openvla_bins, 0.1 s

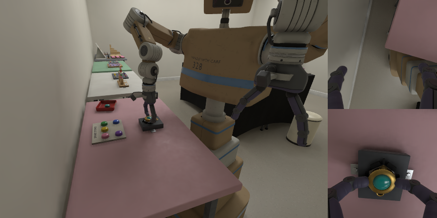R -68 50 782, -1 91 41, -40 -38 83, 40, tips 0 -30 131, 0 27 130. L 240 40 389, -1 91 41, -63 -32 71, 126, tips 0 75 146, 0 -74 147. Base. Camera 397, 1 -91 -41

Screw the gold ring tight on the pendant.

128 128 128 128 161 142 51 128 128 128 128 128 128 128 128 128 128 128 128 255 128 128 128 128 128 128 128 128 128
